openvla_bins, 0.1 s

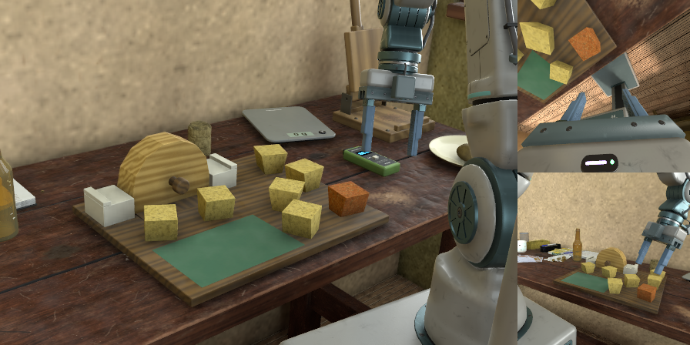R 214 -42 1121, -9 99 7, 99 8 15, 67. Camera 569, 5 -91 -40

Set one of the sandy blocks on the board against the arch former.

115 133 126 118 137 131 156
